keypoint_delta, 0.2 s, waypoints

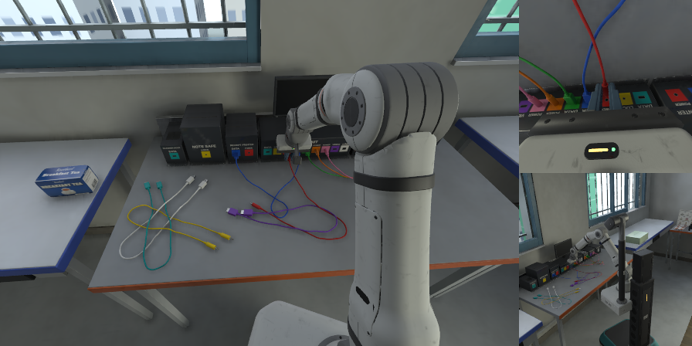R 110 553 622, -3 93 36, -100 -1 -7, 11. Base. Head 17 46. Camera 603, 0 72 70, 100 0 0

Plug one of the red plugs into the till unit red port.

R499501510489499499511499501 B500500500
